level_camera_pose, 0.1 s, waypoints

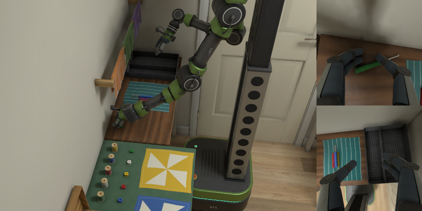R 1 1289 1907, -49 87 7, 13 0 99, 59, tips 0 -39 145, 12 37 147, -12 37 147. L -229 1477 1486, -47 85 24, 13 -21 97, 30, tips 0 24 146, 12 -23 147, -12 -23 146. Base. Camera 1506, 0 68 74, 100 0 0
R500822727451587507513500599059t500500500i500500500m500500500 L443869621453585524513479597030t500500500i500500500m500500500 B500500500

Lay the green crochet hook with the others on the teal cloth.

R500822727450587507513500599059i500501500m500501500 L445869623453585524513479597030
